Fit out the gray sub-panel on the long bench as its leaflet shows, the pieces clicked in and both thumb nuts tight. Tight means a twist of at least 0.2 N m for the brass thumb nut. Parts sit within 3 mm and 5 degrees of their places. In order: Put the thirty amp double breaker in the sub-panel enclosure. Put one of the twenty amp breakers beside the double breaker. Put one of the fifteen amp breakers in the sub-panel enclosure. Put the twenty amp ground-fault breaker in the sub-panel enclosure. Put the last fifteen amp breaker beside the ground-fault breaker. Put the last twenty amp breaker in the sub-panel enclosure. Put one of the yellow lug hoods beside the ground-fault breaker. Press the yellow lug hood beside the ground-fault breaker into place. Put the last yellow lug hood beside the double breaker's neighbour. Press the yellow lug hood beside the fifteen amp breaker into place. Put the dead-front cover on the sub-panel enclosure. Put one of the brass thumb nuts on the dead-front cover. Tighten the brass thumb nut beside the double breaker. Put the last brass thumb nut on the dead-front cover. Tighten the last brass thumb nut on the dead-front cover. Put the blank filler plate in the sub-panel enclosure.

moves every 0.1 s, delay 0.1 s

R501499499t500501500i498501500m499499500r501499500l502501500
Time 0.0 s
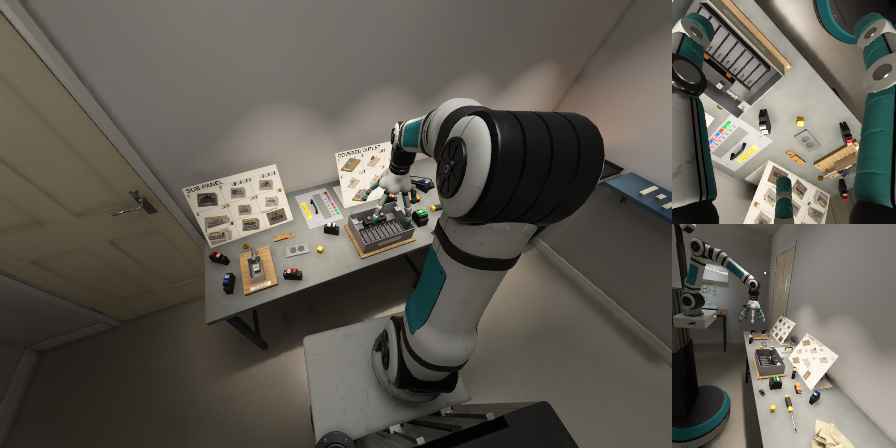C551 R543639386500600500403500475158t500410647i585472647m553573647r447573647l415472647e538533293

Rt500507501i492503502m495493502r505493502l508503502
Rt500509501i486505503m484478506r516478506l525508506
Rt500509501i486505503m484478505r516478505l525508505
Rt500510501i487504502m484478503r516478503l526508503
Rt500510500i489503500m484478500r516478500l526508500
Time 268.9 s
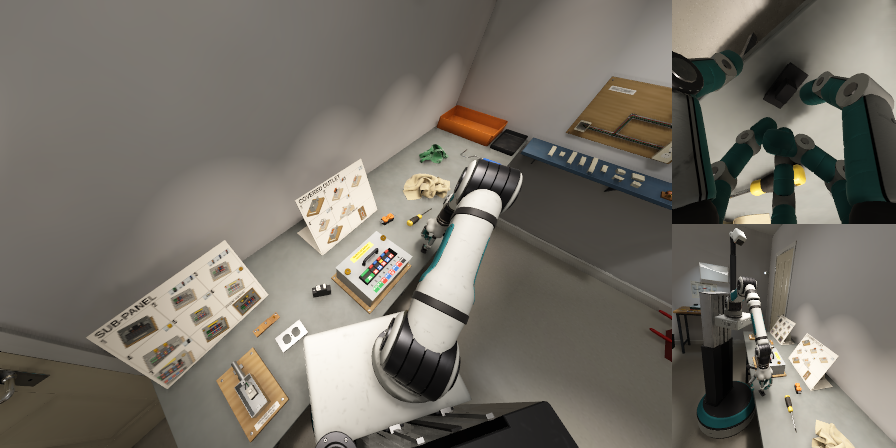C551 R604715403492600504430491571043t500437647i533489647m494492618r491512647l486495647e575578339

Rm496495491
Rm497496490
Rm497496490
Rm497496490
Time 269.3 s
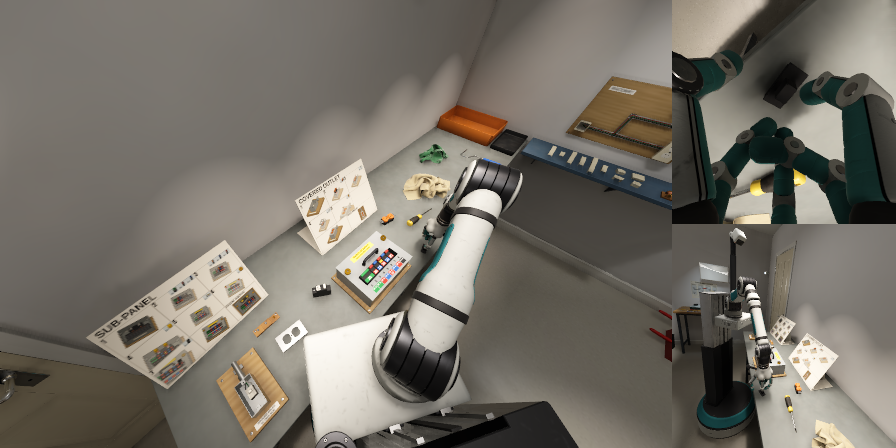C551 R604715403492600504430491571048t500437647i533489647m489485605r491512647l486495647e575578339

R499499499m498497491
R500507499m499499493
R500518500500501499500m500500495
R500522500m500500496
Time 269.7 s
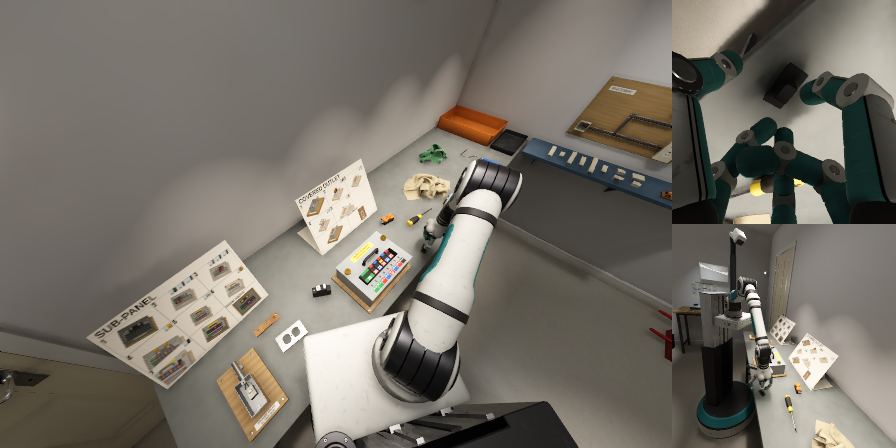C551 R604717403492600504430491571050t500437647i533489647m487483596r491512647l486495647e575581340

R500518499500500500500
R500510499
hold
R499499499
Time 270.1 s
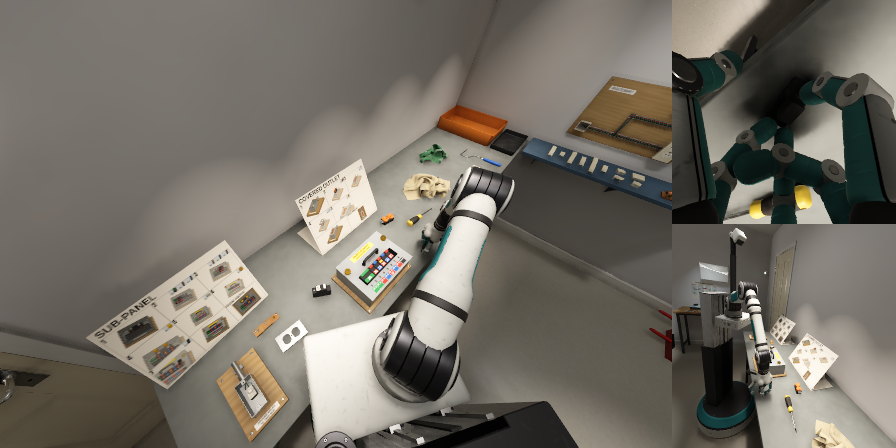C551 R604724403492600504431492572050t500437647i533489647m487483594r491512647l486495647e576585341

hold
Ri494502500r503496500l505502500
R500499499i495502501r504495499l505502499
Ri495502501r504494498l506502498
Ri494502500r504494497l507503497
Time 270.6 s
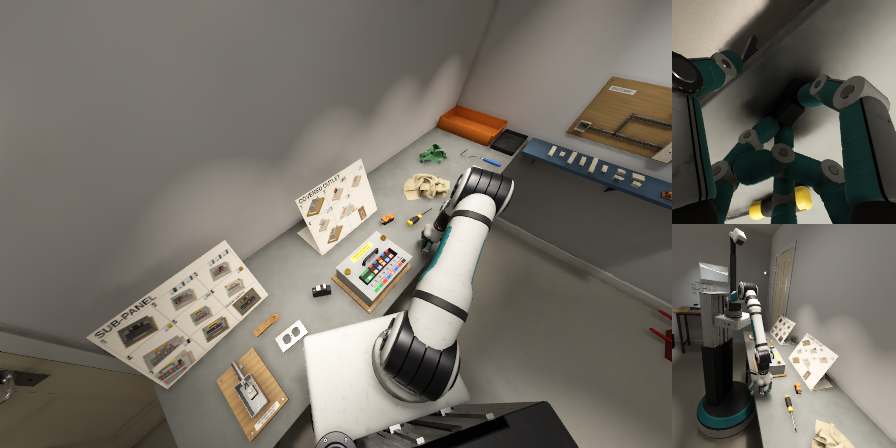C551 R605724403492600504431492572048t500437647i529491647m487483593r494509647l490496647e576585342

hold
Ri492502498
Ri491502497l504503498
Ri490502497
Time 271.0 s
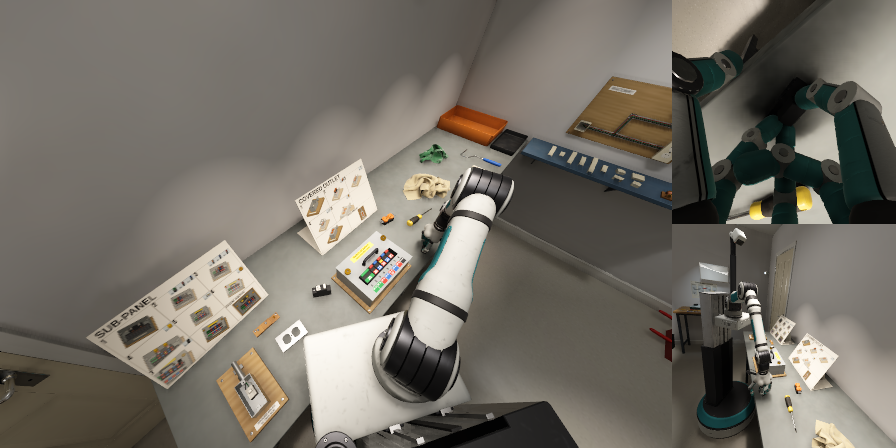C551 R605724403492600504431492572046t500437647i527492648m487483593r496508646l492496646e576585342

Ri489503496
Ri489503495
Ri489503495l509505494
Rl510506493
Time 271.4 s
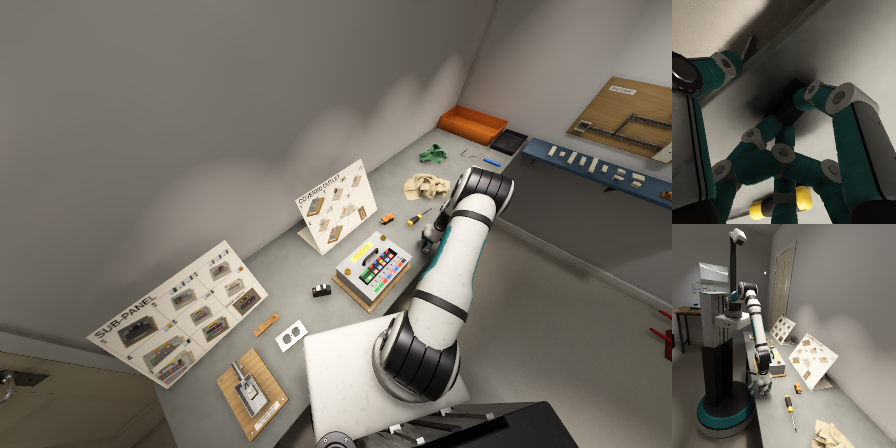C551 R605724403492600504431492572047t500437647i525492648m487483593r495508647l491496647e576585342

Ri489504495r503494497
R499498499r502494497l510506493
R499488499r502494497
R499475499
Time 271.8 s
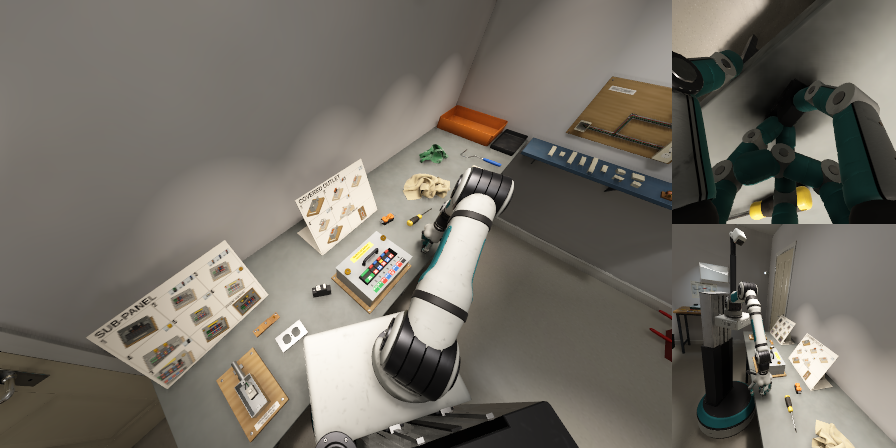C551 R604723403492600504431492572047t500437647i525492647m487483593r496509647l492498646e576584341

R500463499500494499500
R499455499500487499500
R489451497499479499500
R477450495499472500500
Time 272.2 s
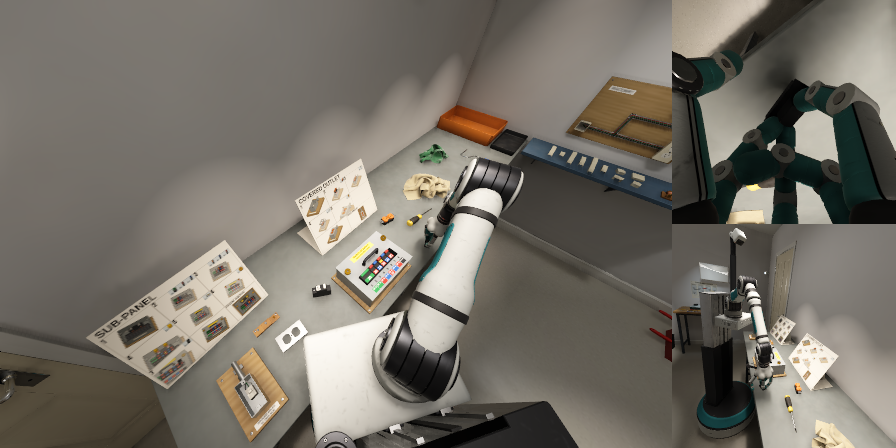C551 R603705403493600503419493558047t500437647i526492647m487483593r496509647l492498646e572572336

R460460492499466500500
R446474490500463500500
R438486489500462500500
R438492488499463500500
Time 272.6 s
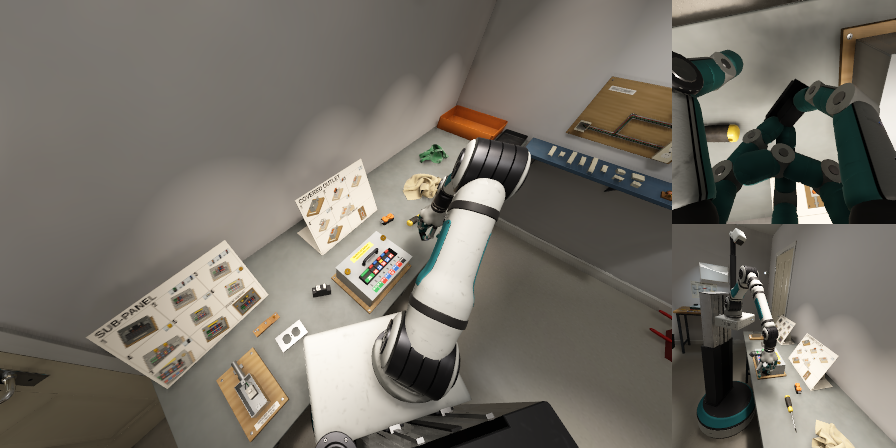C551 R586693400493600499401493516047t500437647i526492647m487483593r496509647l492498646e560559331

R442496488499466501500
R446498490499470502500
R452499491500476502500
R458500492500482501500
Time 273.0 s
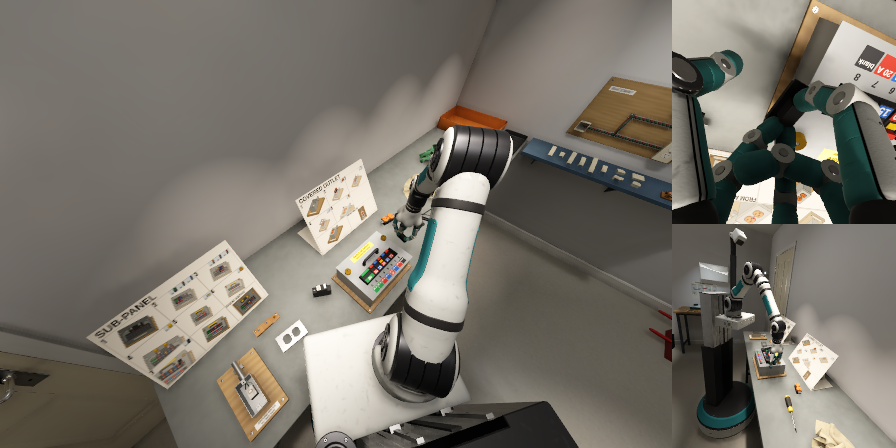C551 R559692394494600495407492465047t500437647i525492647m487483593r496509647l492498646e549554330

R466502493500488501500
R472505494500493501500
R483504496
hold
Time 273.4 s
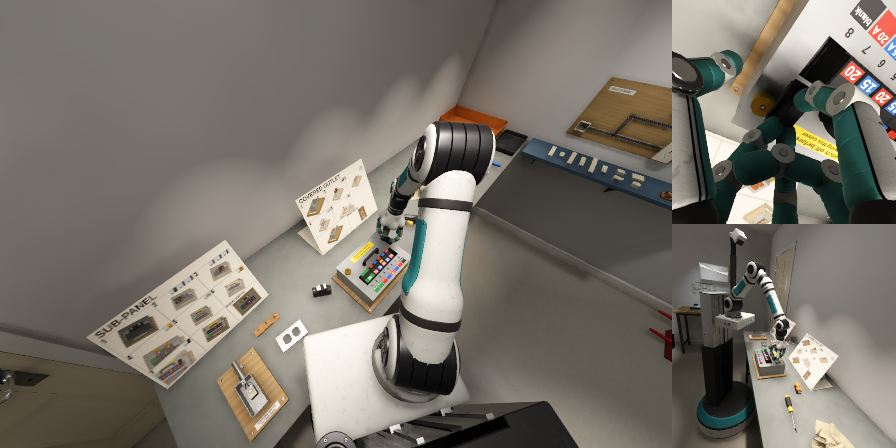C551 R548693392494600494412492453047t500437647i525492647m487483593r496509647l492498646e543554330

hold
hold
hold
hold
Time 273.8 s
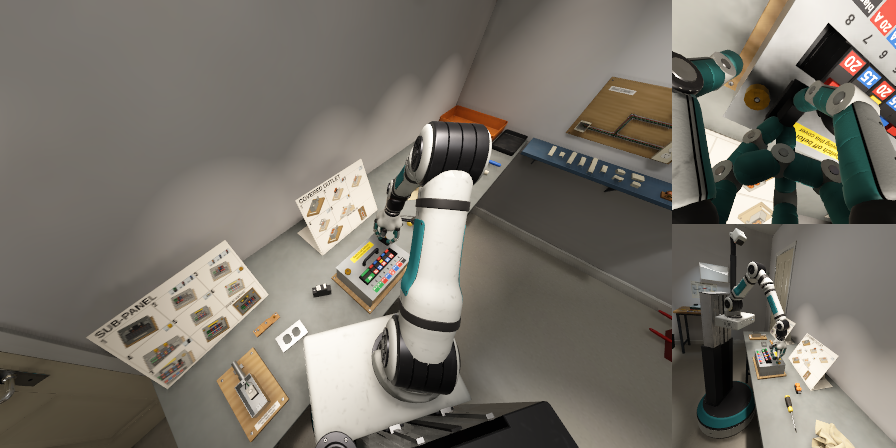C551 R547694392494600494412492454047t500437647i526492647m487483593r496509647l492498646e543554330

hold
R501500499
hold
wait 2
R508499491499500500500
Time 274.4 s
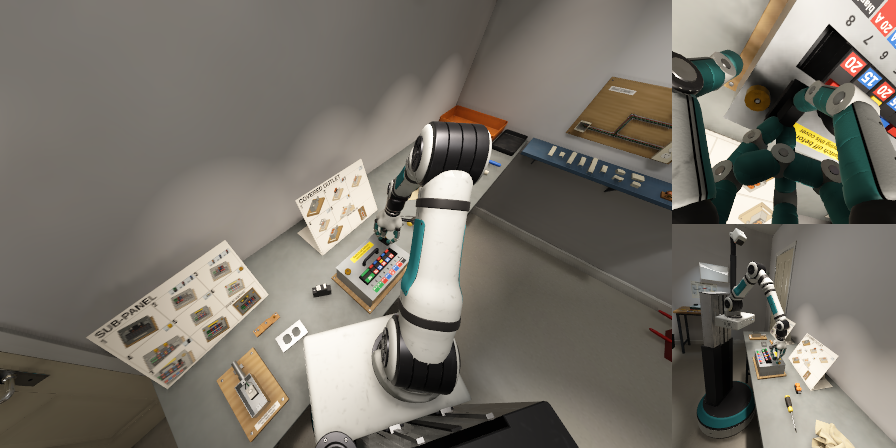C551 R547694392494600494412492454047t500437647i526492647m487483593r496509647l492498646e543554330

R516499482498501501500
R519502479498502501500
R517505481498502501500
R510509487
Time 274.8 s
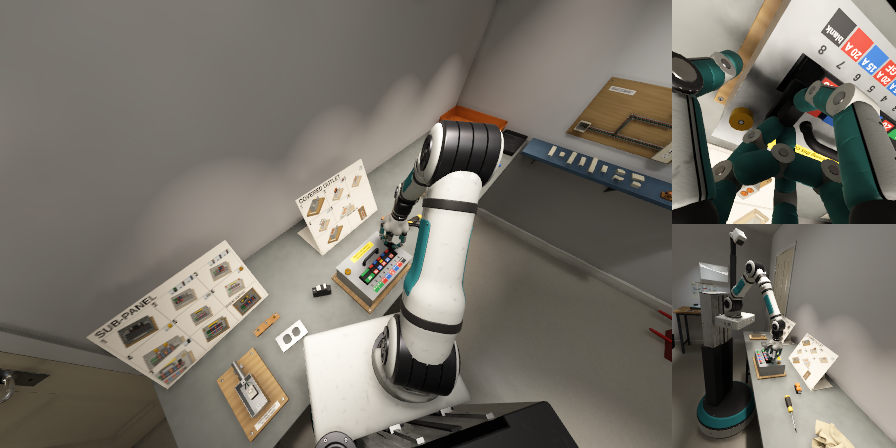C551 R554695385492599491411489456047t500437647i526492647m487483593r496509647l492498646e547553328

R504512492499501500500
R501511496
R501508498
R500506499
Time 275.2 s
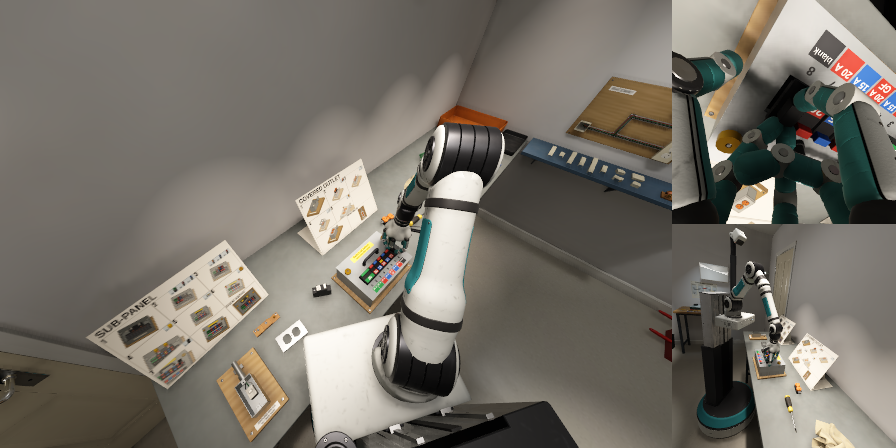C551 R555700383492599490411489457047t500437647i526492647m487483593r496509647l492498646e549555330

R500506499
R500504499
Ri497500499l504501498
Ri495500498
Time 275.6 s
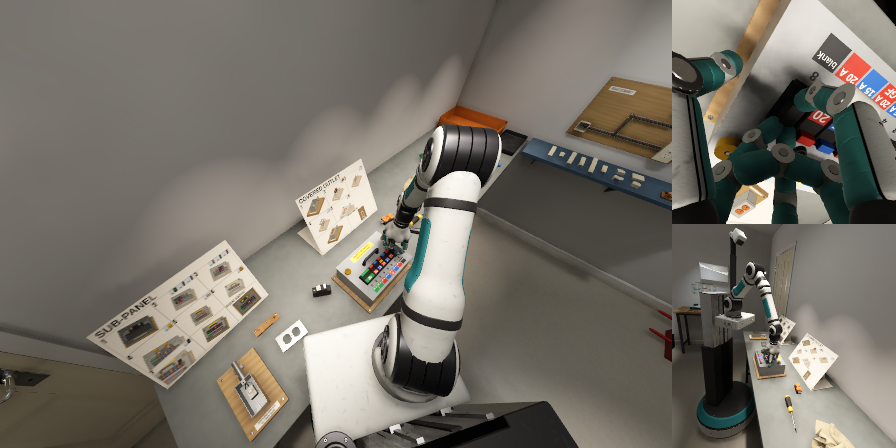C551 R555701383492599491411489457047t500437647i526492648m487483593r496509647l492497646e549556331

Ri492500497
Ri488501495
R500505498i488501495
R500510499i488501495
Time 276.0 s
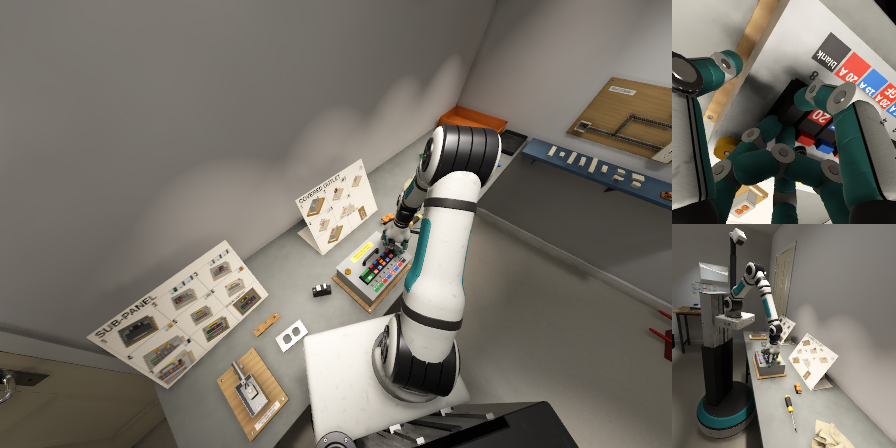C551 R555702383492599491410489457046t500437647i526492647m487483593r496508646l492496646e549556332

R500514499
R500519498i492500498l503501499
R500519498r501497499
R500519497
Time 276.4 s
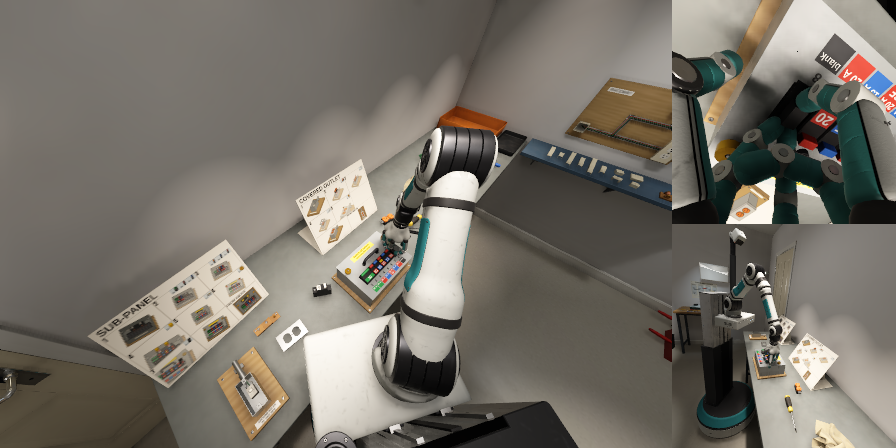C551 R556703385493599491410490457046t500437647i528493646m487483593r497509646l493498645e549557334

hold
hold
R500509497i494499499l501500500
R500499497
R500495497
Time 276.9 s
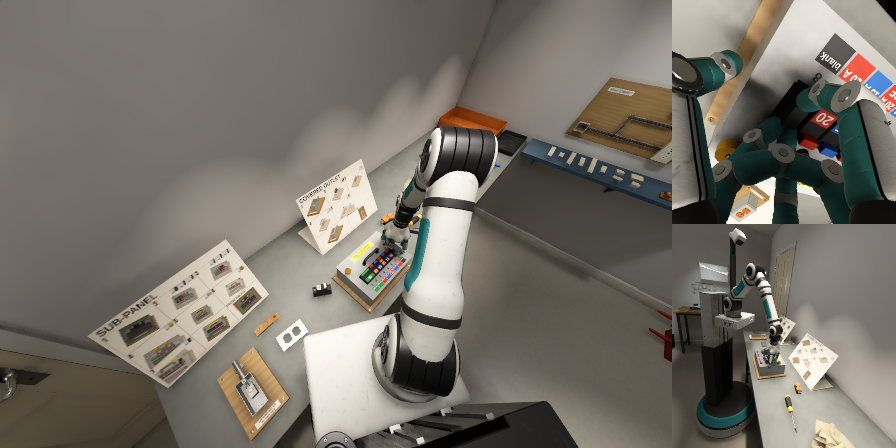C551 R555702384493599491410490457046t500437647i527493646m487483593r497508646l493497645e549556332

R500494497
R500494498
hold
Ri495501499
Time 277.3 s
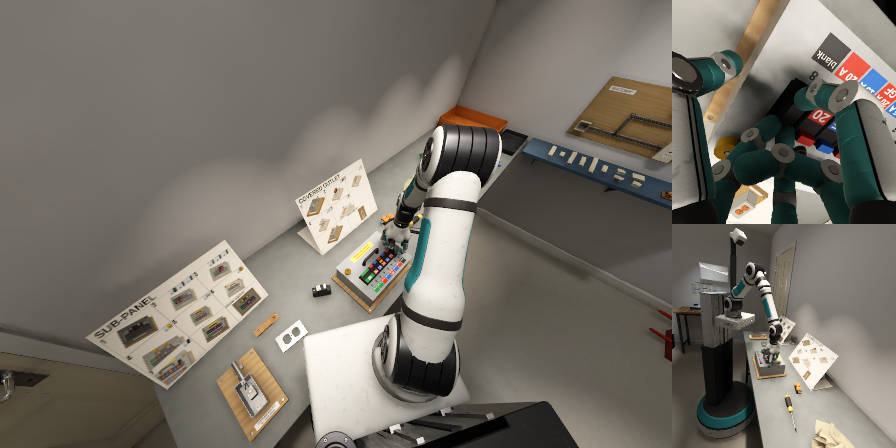C551 R555701383492599490411489457047t500437647i526491647m487483593r495508647l491496647e548555330

Ri495500499
Ri506498500r500499500l501500500
Ri505499499r500499500l501500500
Ri505499499r500499500l501500500
Ri505499500r500500499
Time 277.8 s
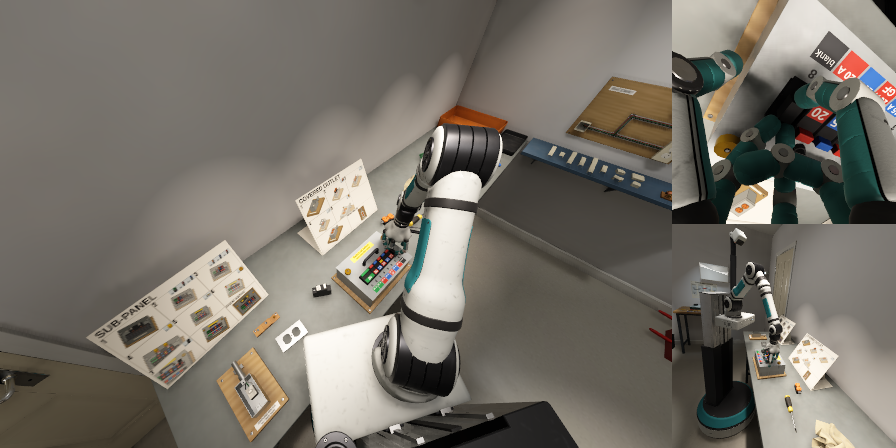C551 R555700383492599490411489457047t500437647i530489646m487483593r495509648l490495648e548555330

Ri503500501
hold
Rl501501499
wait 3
R501488499
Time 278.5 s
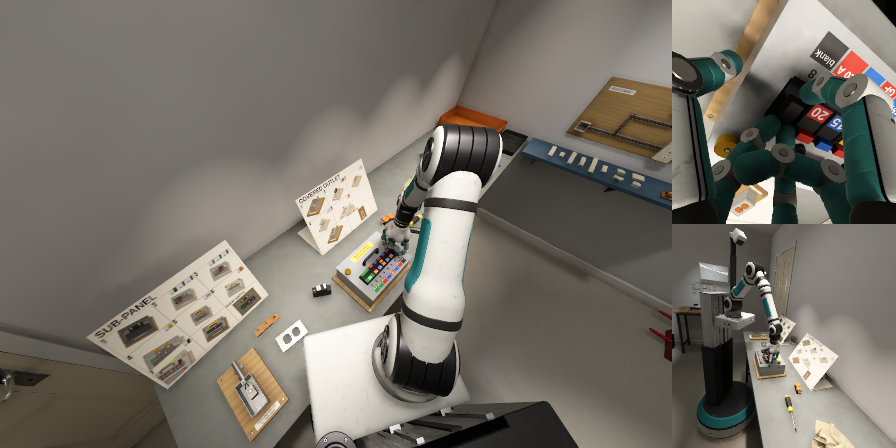C551 R555700383492599490411489457048t500436647i533489647m487483593r495509647l490496647e548555331

R501475499
R500466499
R500462499
R500462499
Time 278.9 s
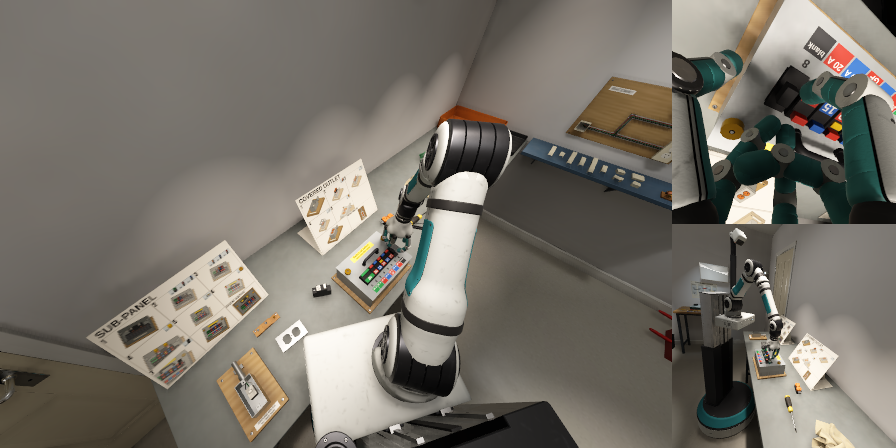C551 R555688383492599491410489457048t500436647i533489647m487483593r495509647l490496647e547548323

R500464499
R500469499
R500474499
R500485499
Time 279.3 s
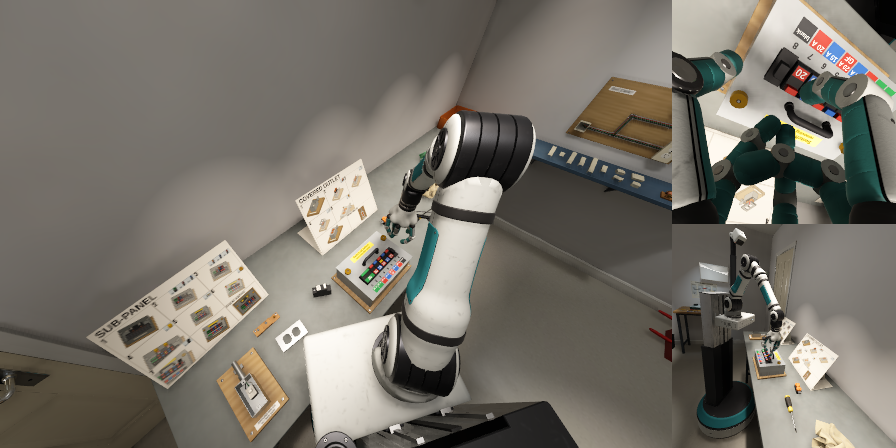C551 R555675383492599491411489457048t500436647i533489647m487483593r495509647l490496647e545543315

hold
hold
hold
R501499498
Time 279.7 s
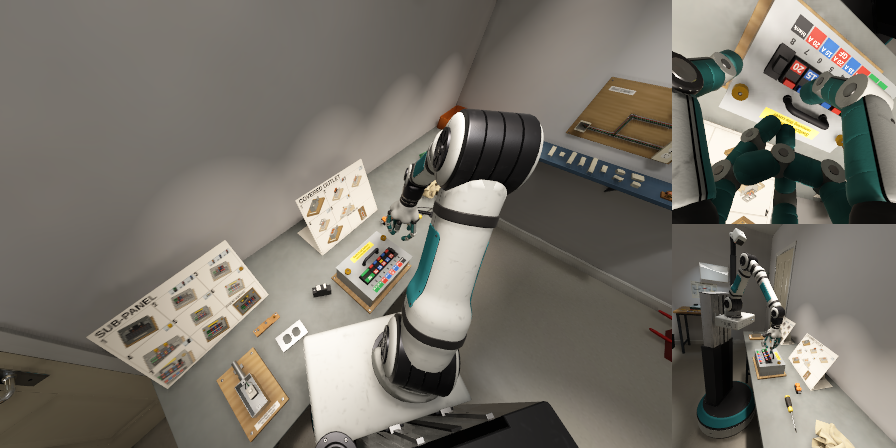C551 R555673383492599490411489457048t500436647i533489647m487483593r495509647l490496647e545543314

hold
hold
hold
hold
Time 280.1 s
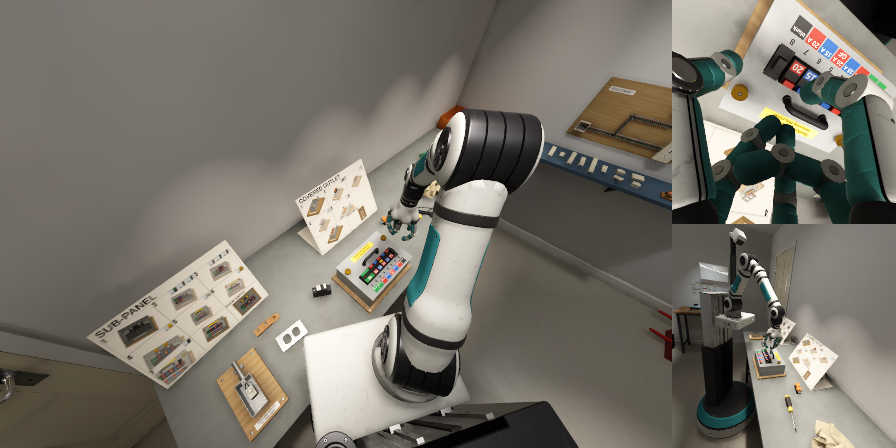C551 R555673383492599490411489457048t500436647i533489647m487483593r495509647l490496647e545542314

hold
hold
hold
hold
